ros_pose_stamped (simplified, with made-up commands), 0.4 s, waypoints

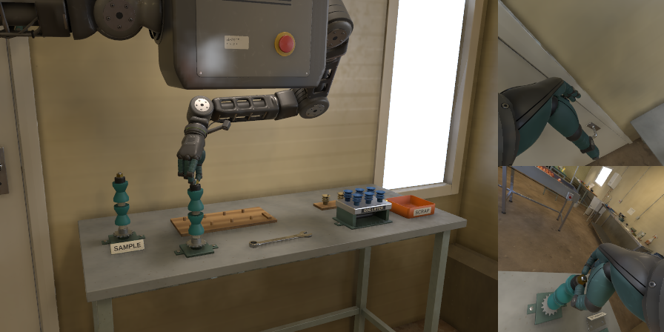R 202 46 193, -7 4 -100, -84 54 8, 12, tips 18 27 106, 17 66 108, 6 43 74, -10 40 66. L 456 444 598, 0 0 -100, -100 0 0, 96, tips 15 12 123, 21 -106 124, 4 -106 125, -13 -107 122. Base. Camera -863 361 509, 89 -40 -23, -41 -91 1
right_pose: {position: {x: 0.2019, y: 0.0465, z: 0.1935}, orientation: {x: 0.477, y: -0.878, z: -0.034, w: 0.021}}
right_gripper: {position: 0.0122}
right_thumb: {thumb_x: 0.0176, thumb_y: 0.0274, thumb_z: 0.1060}
right_index: {index_x: 0.0173, index_y: 0.0662, index_z: 0.1076}
right_middle: {middle_x: 0.0060, middle_y: 0.0431, middle_z: 0.0736}
right_ring: {ring_x: -0.0098, ring_y: 0.0399, ring_z: 0.0656}
left_pose: {position: {x: 0.4563, y: 0.4437, z: 0.5982}, orientation: {x: -0.707, y: 0.707, z: 0.001, w: 0.000}}
left_gripper: {position: 0.0960}
left_thumb: {thumb_x: 0.0150, thumb_y: 0.0120, thumb_z: 0.1231}
left_index: {index_x: 0.0211, index_y: -0.1056, index_z: 0.1242}
left_middle: {middle_x: 0.0040, middle_y: -0.1062, middle_z: 0.1253}
left_ring: {ring_x: -0.0126, ring_y: -0.1069, ring_z: 0.1215}
base: {forward: 0.0000, left: 0.0000, turn_left: 0.000}

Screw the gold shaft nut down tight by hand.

right_pose: {position: {x: 0.1979, y: 0.0467, z: 0.1946}, orientation: {x: 0.822, y: -0.569, z: -0.023, w: 0.035}}
right_gripper: {position: 0.0123}
right_thumb: {thumb_x: 0.0177, thumb_y: 0.0275, thumb_z: 0.1068}
right_index: {index_x: 0.0172, index_y: 0.0657, index_z: 0.1074}
right_middle: {middle_x: 0.0060, middle_y: 0.0433, middle_z: 0.0738}
right_ring: {ring_x: -0.0098, ring_y: 0.0399, ring_z: 0.0657}
left_pose: {position: {x: 0.4562, y: 0.4438, z: 0.5982}, orientation: {x: -0.707, y: 0.707, z: 0.000, w: 0.000}}
base: {forward: 0.0000, left: 0.0001, turn_left: 0.000}
